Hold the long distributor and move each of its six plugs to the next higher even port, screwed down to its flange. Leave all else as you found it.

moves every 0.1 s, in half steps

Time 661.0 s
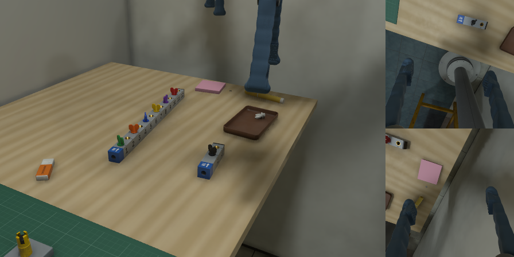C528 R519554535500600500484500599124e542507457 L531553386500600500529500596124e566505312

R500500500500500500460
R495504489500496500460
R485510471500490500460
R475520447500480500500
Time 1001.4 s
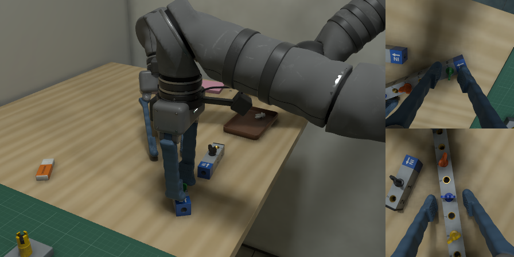C528 R492605414510586450402500481047e567566447 L499600376500600500464500407029e571544334

R500500500502500499460 L500500500500500500471
R500500500500500500460
R500500500500500500460
R498500501500500500460
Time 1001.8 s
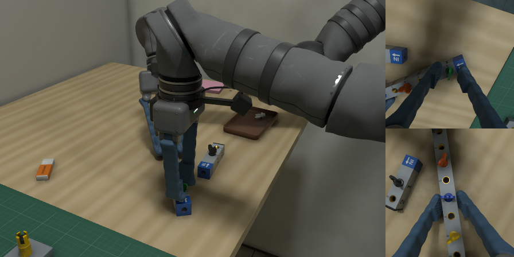C528 R492605414510586451402500481025e567566447 L499600376500600500464500407024e571544334

R500500500500500500475
hold
hold
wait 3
L500498500500452500500
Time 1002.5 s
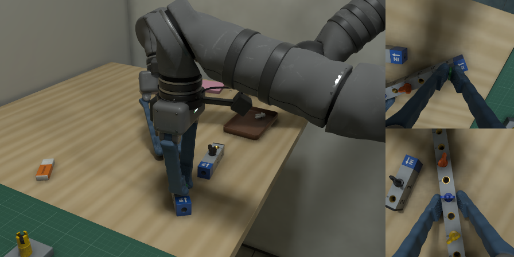C528 R492605414510586451402500481025e567566447 L499600376500600500464500407004e571544334

L500498500500406500500
L500498500500368500500e504506505
L500500500500354500500
L500500500500350500500
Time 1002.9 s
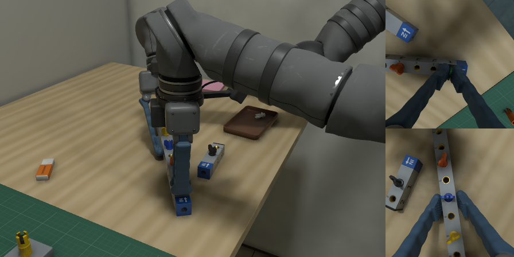C528 R492605414510586451402500481025e567566447 L499600376500600500522500403004e571545335

L500500500500350500500
L500498500500350500500
L500498500500350500500
L500498500500350500500
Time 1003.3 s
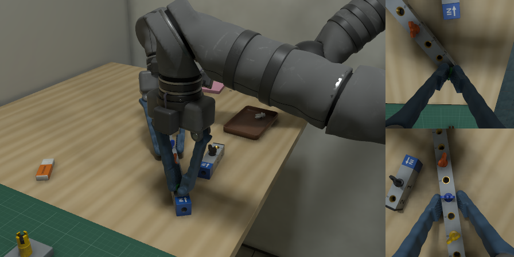C528 R492605414510586451402500481025e567566447 L499600376500600500587500451004e571545335

L500500500500350500500
L500500500500350500500
L500500500500350500500
L500498500500350500500
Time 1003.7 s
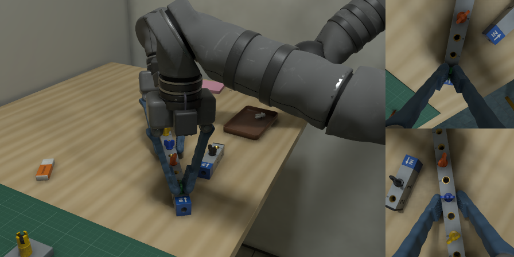C528 R492605414510586451402500481025e567566447 L499600376500600500595500532004e571546335

L500498500500350500500
L500498500500350500500
L500500500500350500500
L500500500500350500500
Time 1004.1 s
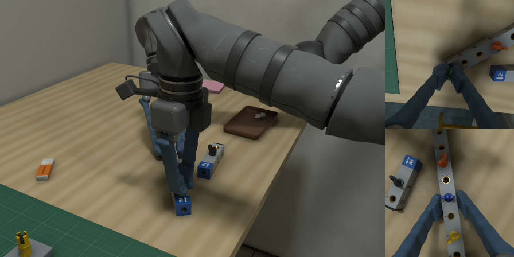C528 R492605414510586451402500481025e567566447 L499600376500600500539500592004e571546335

L500500500500350500500
L500498500500350500500
L500498500500350500500
L500498500500350500500
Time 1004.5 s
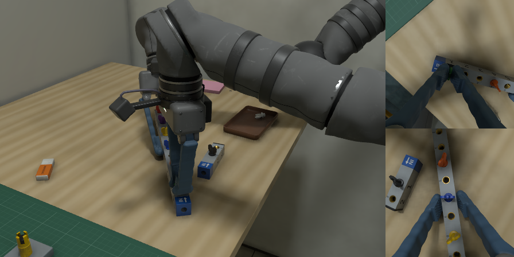C528 R492605414510586451402501481025e567566447 L499600376500600500458500591004e572546336

L500500500500348500500
L500500500500348500500
L500500500500356500523
L500498500500396500500
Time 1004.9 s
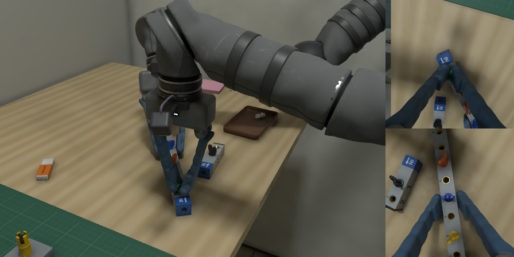C528 R492605414510586451402501481025e567566447 L499600376500600500404500530004e572547337

hold
hold
L500500500
hold
